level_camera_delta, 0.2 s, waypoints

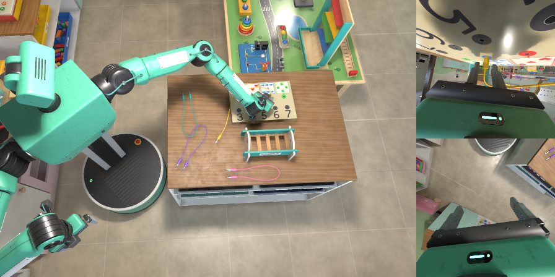R -414 1005 35, 0 100 0, 72 0 69, 110. L 352 1419 775, 51 60 61, -76 -1 65, 28. Base. Camera 1491, 1 94 35, 100 -1 0

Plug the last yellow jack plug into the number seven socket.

R499500500500500500500 L480464481489499508508 B500500500
